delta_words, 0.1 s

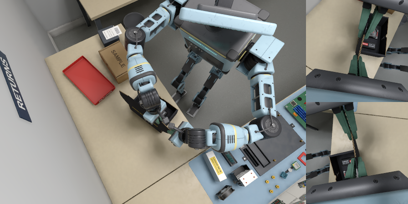R 28 944 258, 19 97 -18, -63 -2 -78, 8. L 87 955 205, -42 85 31, 63 3 77, 2. Base. Camera 1958, 0 94 35, 100 0 0

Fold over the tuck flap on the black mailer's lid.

R up 1 near 1 tipnear 1 open 32 L near 1 tipaway 1 close 2 B500500500
